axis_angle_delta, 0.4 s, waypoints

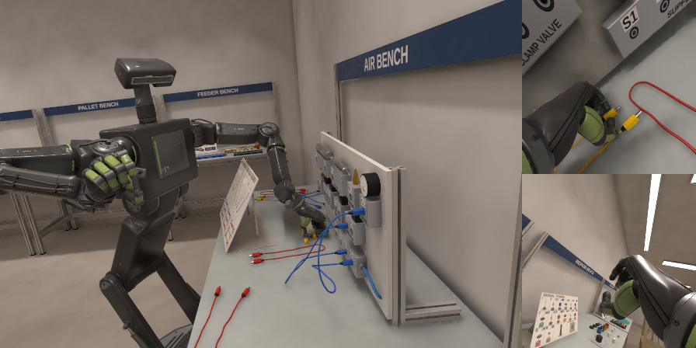R 414 -457 418, 91 -28 -31, 24 -24 94, 14, tips 18 26 106, 17 68 108, 6 43 74, -10 40 66, -22 39 60. L 540 204 -1, 3 -6 -100, -96 -29 -1, 8, tips 17 -27 106, 19 -56 108, 6 -43 74, -10 -41 66, -21 -39 60. Base. Camera 842 -840 554, -42 87 -25, 91 41 -11

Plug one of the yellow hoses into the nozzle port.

right position: 0.0 0.1 0.1; rotation: 0.53 -0.39 -0.75 0.3; thumb: 0.0 0.0 0.1; index: 0.0 0.0 0.0; middle: 0.0 0.0 0.0; ring: 0.0 0.0 0.0; little: 0.1 0.0 -0.1
left position: 0.0 0.0 2.2; rotation: 0.01 -0.99 0.16 0.2; gripper: 0.4; thumb: 0.0 0.0 0.0; index: 0.2 0.8 -0.1; middle: 0.0 -0.1 0.0; little: 0.0 0.0 0.0
base: 0.0 0.0 0.0
